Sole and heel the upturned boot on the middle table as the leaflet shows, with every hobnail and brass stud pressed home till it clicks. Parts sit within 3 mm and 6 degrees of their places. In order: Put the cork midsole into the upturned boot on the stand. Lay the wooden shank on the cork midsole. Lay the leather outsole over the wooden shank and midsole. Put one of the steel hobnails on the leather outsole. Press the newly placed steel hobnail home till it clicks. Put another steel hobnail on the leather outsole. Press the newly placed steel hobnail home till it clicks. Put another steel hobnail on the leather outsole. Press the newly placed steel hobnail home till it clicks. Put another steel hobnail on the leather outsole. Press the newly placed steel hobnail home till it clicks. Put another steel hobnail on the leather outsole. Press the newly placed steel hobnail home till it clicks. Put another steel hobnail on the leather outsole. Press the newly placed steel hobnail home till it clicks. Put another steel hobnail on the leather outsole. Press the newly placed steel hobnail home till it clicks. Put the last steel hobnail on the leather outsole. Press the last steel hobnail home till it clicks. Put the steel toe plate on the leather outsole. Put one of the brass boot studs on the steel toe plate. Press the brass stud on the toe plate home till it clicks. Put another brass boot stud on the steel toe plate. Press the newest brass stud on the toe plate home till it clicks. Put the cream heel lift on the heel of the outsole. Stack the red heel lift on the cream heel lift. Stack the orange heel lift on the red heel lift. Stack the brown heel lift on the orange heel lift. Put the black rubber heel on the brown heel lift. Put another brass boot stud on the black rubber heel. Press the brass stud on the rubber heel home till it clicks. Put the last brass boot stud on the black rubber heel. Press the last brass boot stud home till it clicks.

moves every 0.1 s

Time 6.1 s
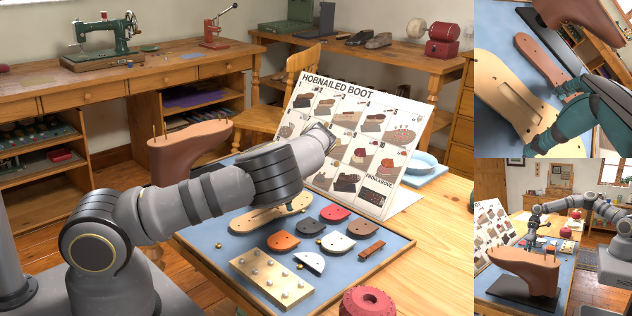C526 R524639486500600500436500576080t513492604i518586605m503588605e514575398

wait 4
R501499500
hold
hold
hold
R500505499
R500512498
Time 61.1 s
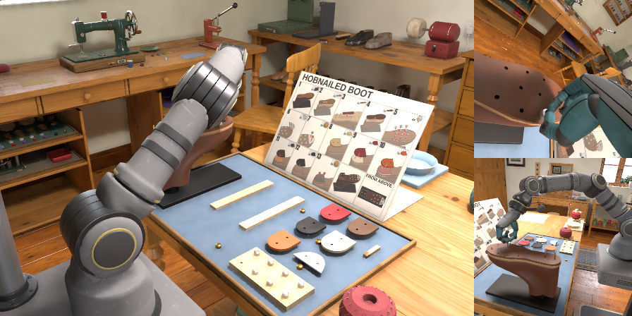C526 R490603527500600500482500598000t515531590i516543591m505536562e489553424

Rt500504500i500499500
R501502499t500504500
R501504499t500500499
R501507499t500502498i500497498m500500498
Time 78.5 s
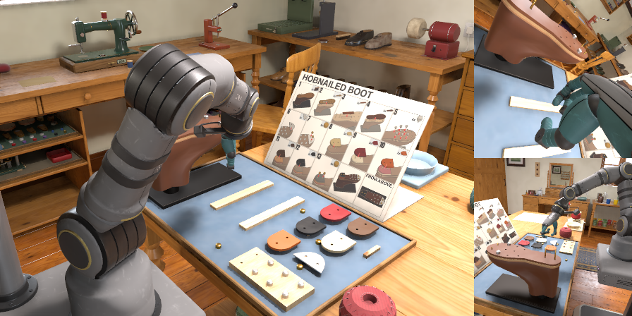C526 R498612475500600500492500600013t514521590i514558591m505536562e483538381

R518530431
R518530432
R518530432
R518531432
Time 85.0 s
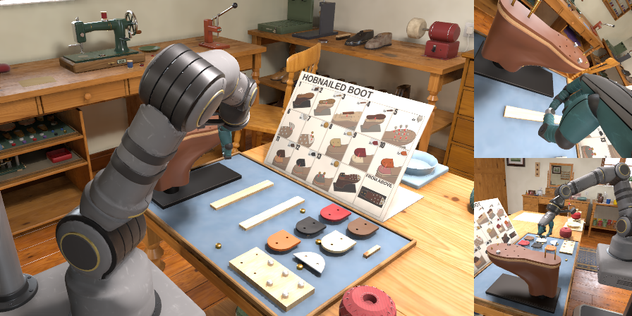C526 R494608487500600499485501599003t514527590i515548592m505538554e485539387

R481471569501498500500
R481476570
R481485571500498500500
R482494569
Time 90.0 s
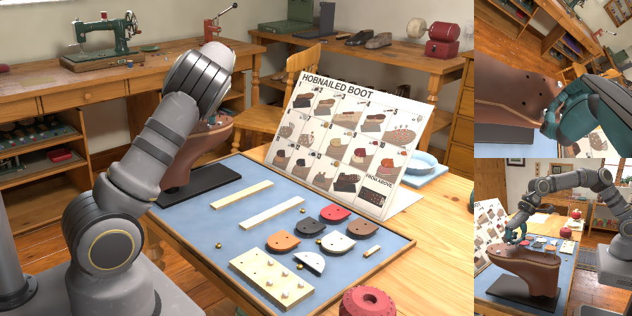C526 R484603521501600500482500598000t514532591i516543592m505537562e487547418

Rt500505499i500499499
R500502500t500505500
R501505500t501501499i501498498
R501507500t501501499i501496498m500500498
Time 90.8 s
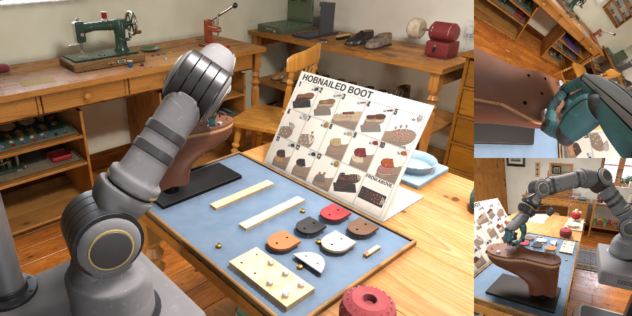C526 R484605522501600501482499598000t515533589i517542590m505537559e487547419

Rm500500497
hold
R501510499m500500497
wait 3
R501498499
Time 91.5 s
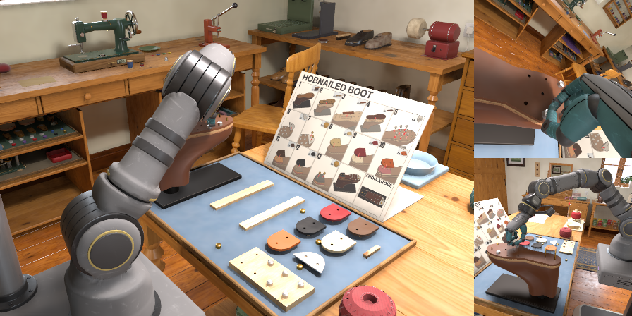C526 R484605522500600501482499598000t514533589i516542590m505537555e487547419

R502488496i500497500
R508483482500503500500t501500501i500501501m500500501
R515482464500505500500t500493502i499510501m500500504e496480464
R521489446500508500500t500489501i498515501e494474450
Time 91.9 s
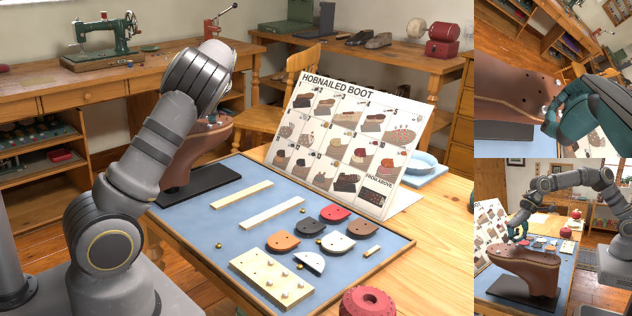C526 R486601518500600501484500599000t515532590i516544591m505537556e486545415

R525499436499509500500t500489500i498514500m500498504e490474444
R527511432499509500500t500493500i499508500m500500505e486477444
R527521431499510501500t500497500
R526528431499509501500
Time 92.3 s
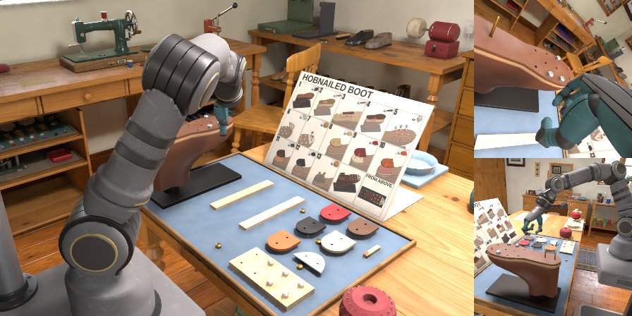C526 R493602499501600501493499600012t514522591i514557591m505536562e483537398

R526531431499510501500
R526533432499509500500
R526533432499509500500
R526533433500509500500
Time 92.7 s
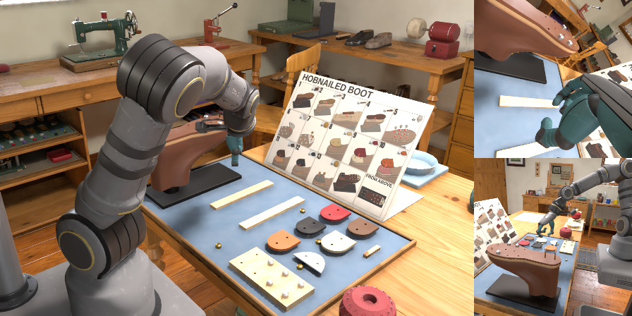C526 R501612478500600500503500600013t514521591i514557591m505537562e479535384

R525533433500509500500
R525532434500510500500
R525532434499509500500
R525532434499510500500
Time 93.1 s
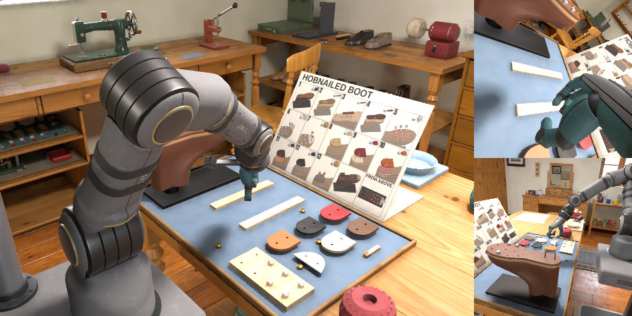C526 R509622458500600501513499599013t514521591i514557591m505537562e478538370

R525533434499509500500
R524534438499509500500
R521536445500508500500
R516535460
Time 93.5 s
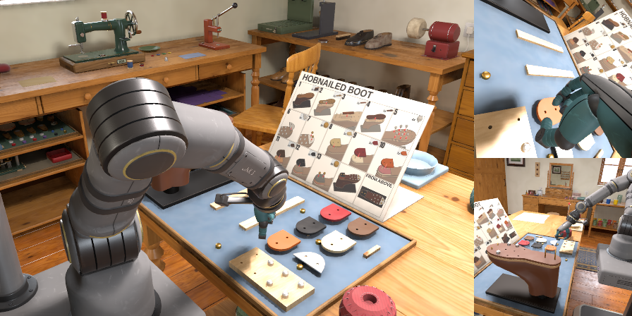C526 R516632439500600501522499597013t514521591i514557591m505537563e477542359

R510533475
R505524488499502500500
R502514495
hold
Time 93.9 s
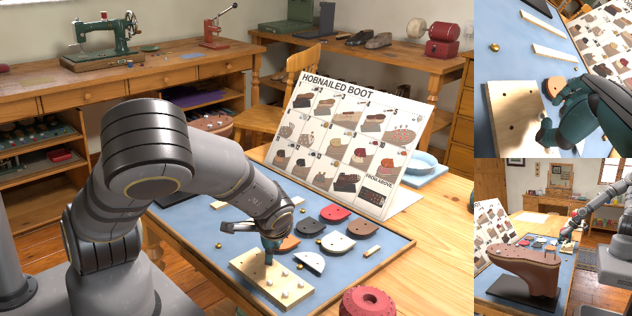C526 R519641433500600501525499597013t514521591i514557591m505537563e479546356

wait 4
R500500501
hold
hold
R500500501
hold
hold
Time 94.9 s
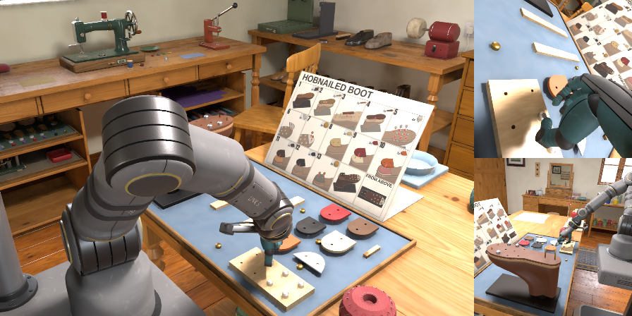C526 R519641433501600500526500597013t514521591i514557591m505537563e480545357

R501506501
R501512500
R501517500
R501516500
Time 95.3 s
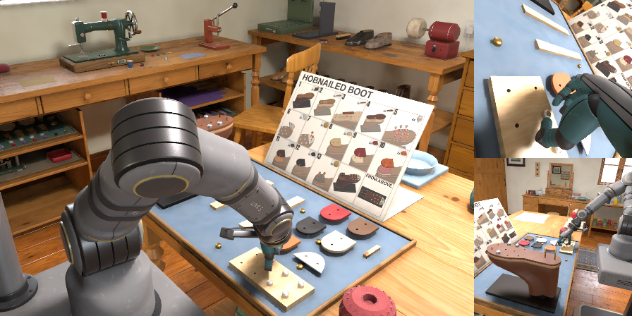C526 R519644433500600500526500597013t514521591i514557591m505537563e482546357

R501512500
hold
hold
Rt500503500i500498501
Rt500505500i500496501
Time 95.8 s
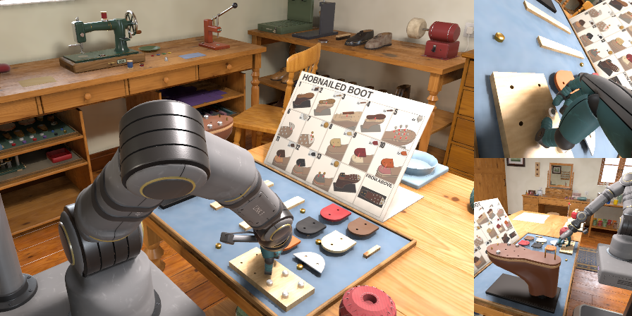C526 R519646433501600500526500597013t514522590i515557591m505537563e483547358

hold
Ri500496501
Ri500496501
Ri500496501
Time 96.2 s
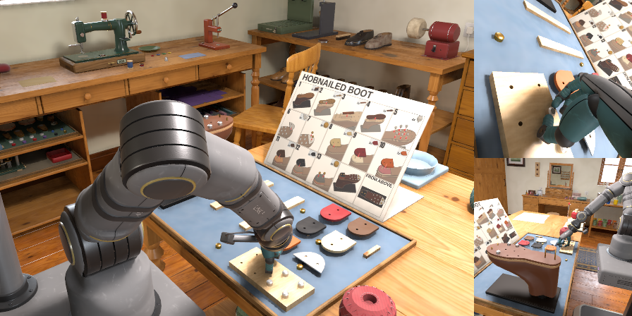C526 R519646433501600500526500597006t514526590i515553591m505537562e484547358

Rt500502501i500496501
R500502500i500496501
Rt500501501i500496501
Rt500499500i500500501
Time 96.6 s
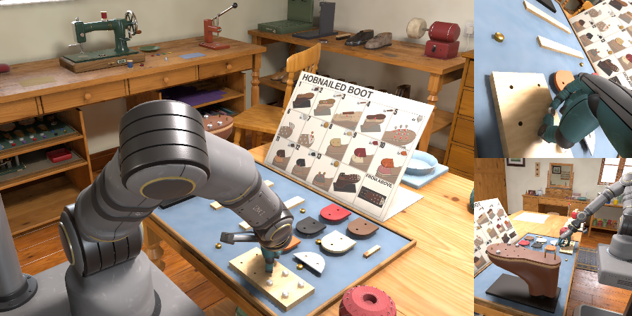C526 R519646433501600500526500597003t514527591i515549591m505537562e483547358

Rt500501499i500499499m500500498
Rt500503498i500498498m500500497
Rt501504499i501497499
Rm500500497
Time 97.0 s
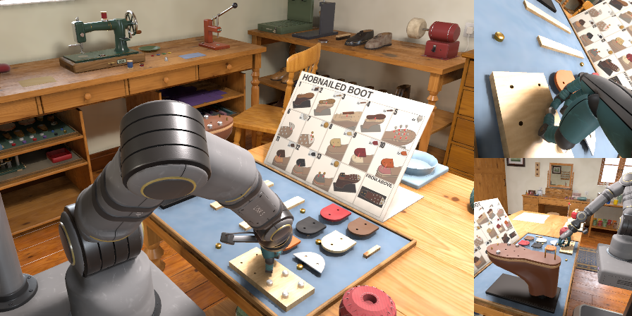C526 R519646433501600500526500597003t514527589i515549590m505537560e484547358

Rm500500497
hold
hold
R500498500m500500497
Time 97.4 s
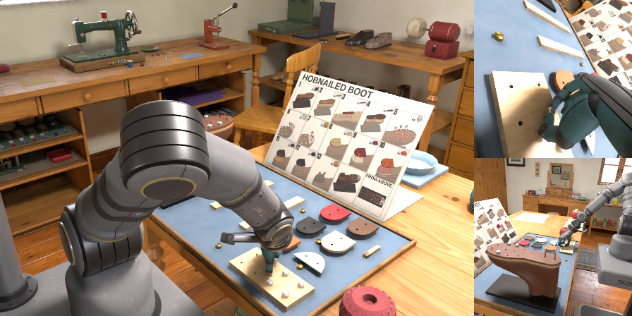C526 R519646433501600500526500597002t515528590i516549590m505537557e484547358

R500493501
R500484501
R499474504
R496468514
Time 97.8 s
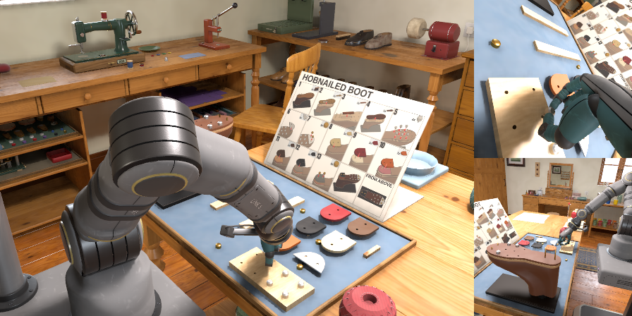C526 R519641434501600500526500597002t515528590i516549591m506537555e481546357

R491465528
R485466544500501500500
R482466554
R479467561500502500500
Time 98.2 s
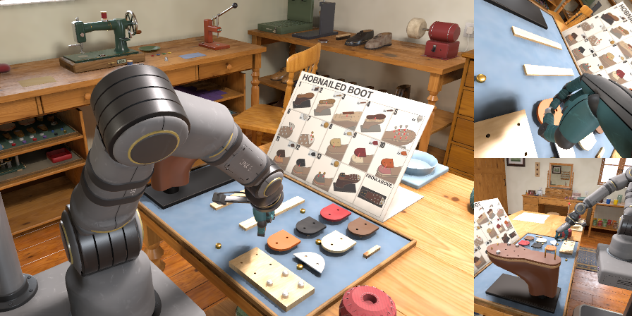C526 R515631446501600500527500596002t515528590i516549591m506537555e477540364

R478467563501503500500
R477468564501504501500
R478468564501505500500
R478468564500505500500
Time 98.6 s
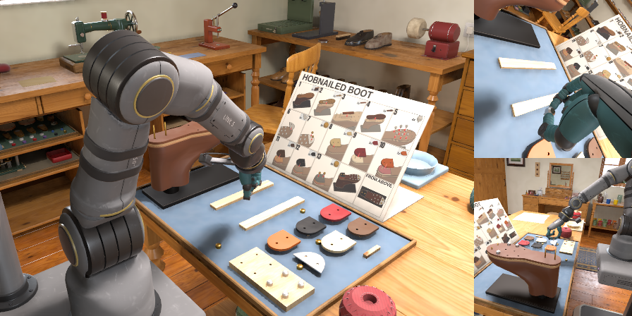C526 R508621465501600500531500595002t515528590i516549591m506537555e472533379

R478468563500506500500
R478468562501506500500e479494543
R479468559501507500500e490499534
R480468559501507500500i500496499e503503528
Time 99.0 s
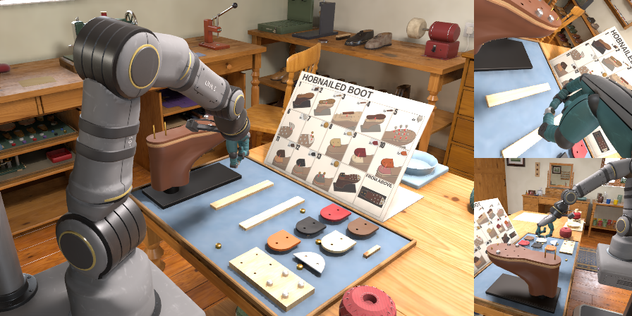C526 R501612483500600499537501593002t515528590i516549591m506537555e465530393

R480468560501508500500e511506529
R479470563501510500500
R478472565501511500500
R477479567501512499500
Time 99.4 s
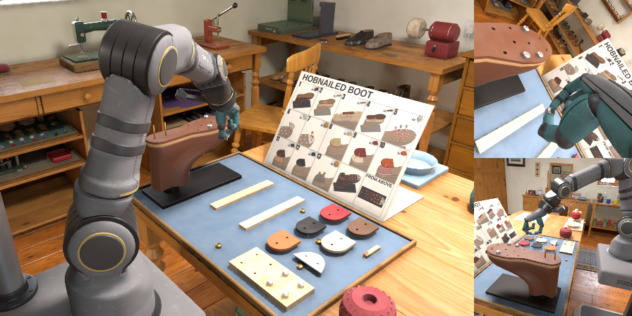C526 R495603502500600499546501589002t515528590i515548592m506537555e469533402

R476487569501513499500
R475495569500514499500
R475501569501515500500
R478506558501513500500
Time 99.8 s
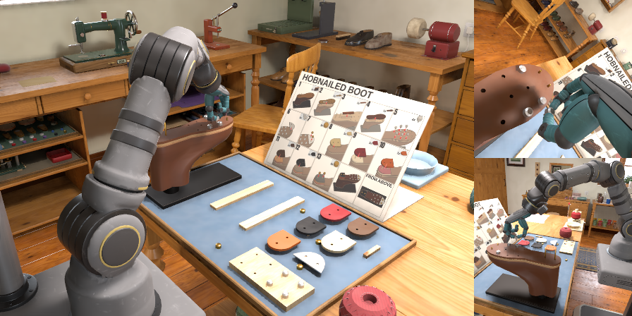C526 R488600523500600499558501581002t515528590i515548592m506537555e474541420

R483510544501510499500
R489510526501506499500
R494507513
hold
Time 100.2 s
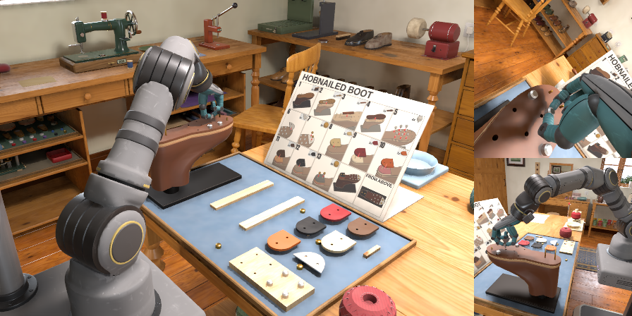C526 R484603531501600500564500577002t515528590i515548592m506537555e472548431

hold
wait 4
R501499498
hold
hold
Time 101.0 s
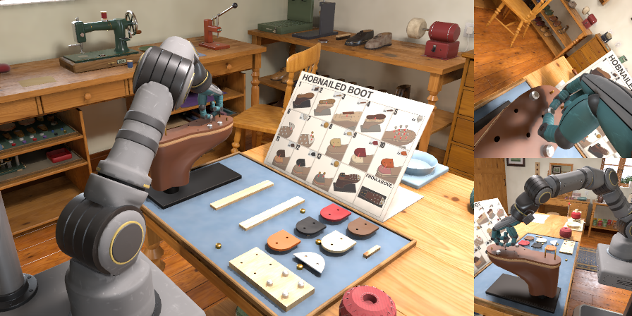C526 R484603531501600500564499577002t515528590i515548592m506537555e472548431

hold
R501501499
R501502498
R501504498t500503499i501496497
R501505499
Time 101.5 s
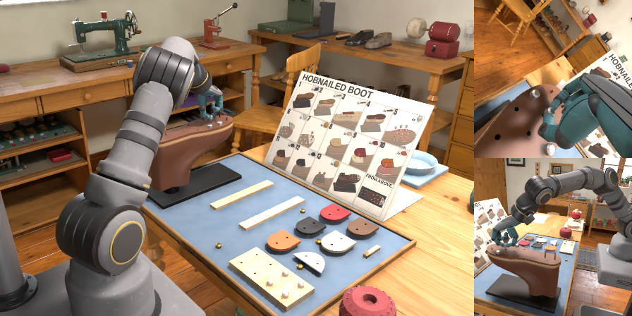C526 R484604531501600500564500577002t515528590i515548591m506537555e472548431

R501506499
R501506500t500503499i501497498
R501504499t500501500i500499500
Rt500499500i500501500
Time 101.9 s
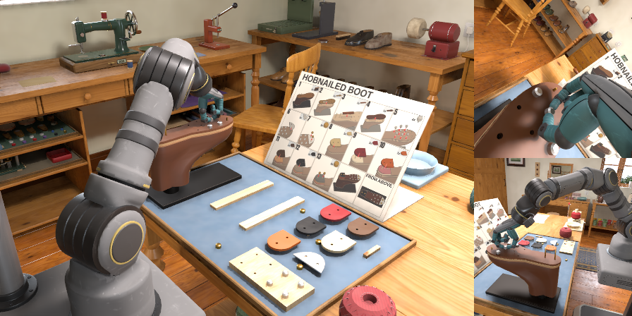C526 R484606531501600500564499577002t515527590i516548591m506537555e472548431

R501501499t500499500
Rt500498500i500502500
Rt500497500i499503500
Rt500496500i499503500
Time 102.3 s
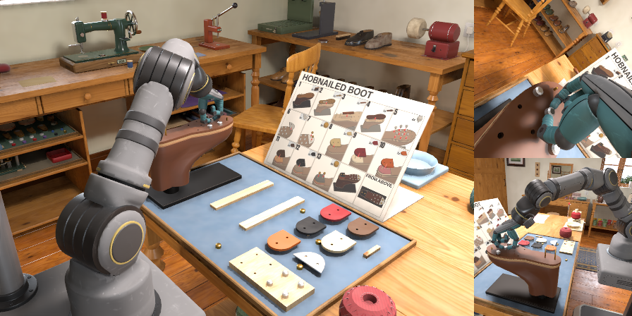C526 R484606531501600500564499577006t515525591i515550591m506537555e472548431

Rt500498500i499504500m500500502
Rt499500500m500500505
Rt500501500m500500505
Rm500500505
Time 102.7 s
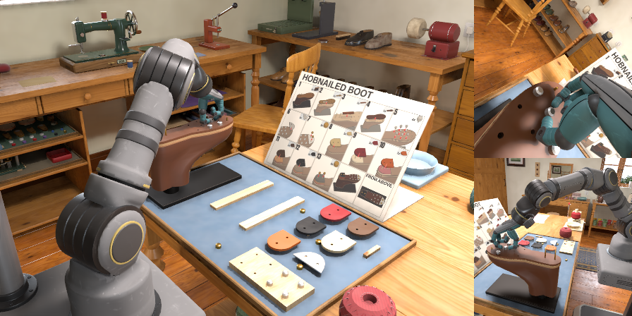C526 R485606531501600500564499577009t514523591i515554591m506537559e472548431

hold
Rm500500502
hold
Rm500500501
R500498499
R500494499
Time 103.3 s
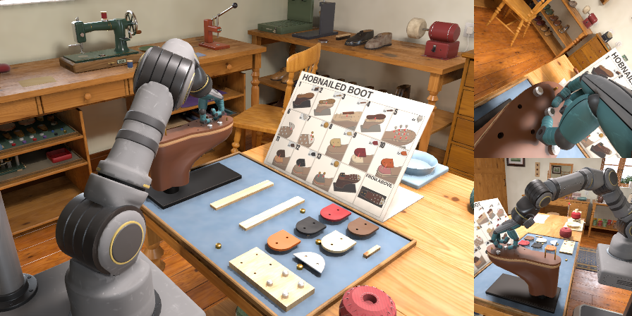C526 R484606531501600500564499577009t515524591i515554591m506536562e472548431

R499489499t500503500i500497500
R499489499t500505500i501495500
hold
R500496499i501495500
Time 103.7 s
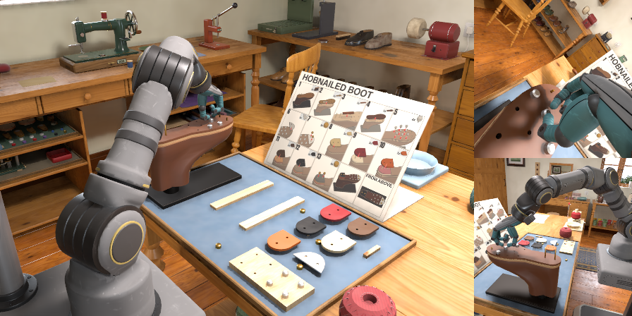C526 R484603531501600500564499577003t515528591i515550591m506536562e472548431

Ri500495500
Rt500501500i500495500
Rt500503500i501495500
Rt500504500i501496500
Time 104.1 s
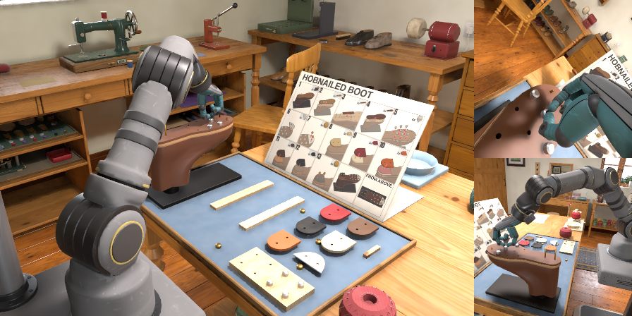C526 R484603531501600500564499577000t515530591i516544592m506536562e472547431

Rt500504500
Rt500504500
R501500499t500504500
R501502499t500500499
R501505499t500502498i500497498m500500499
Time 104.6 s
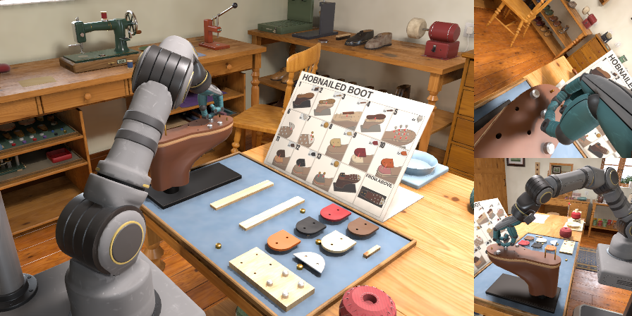C526 R484603531501600500564499577000t515533591i516543592m506536562e472547431

R501507499m500500498
R501508500t500503498i500496498m500500497
R501510499m500500497
R501511499t501504499m500500497
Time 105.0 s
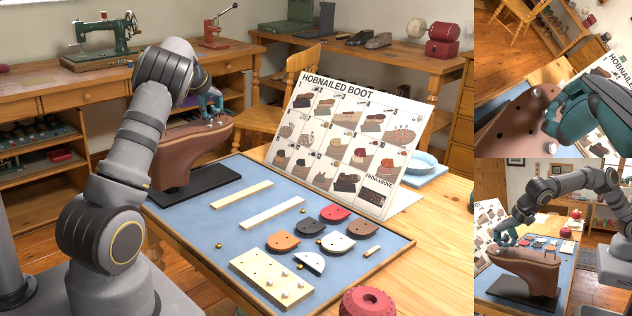C526 R484604531501600501564499577000t514533589i516542590m506537559e472548431

R501511499m500500497
hold
R501510499m500500497
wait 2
R501499499
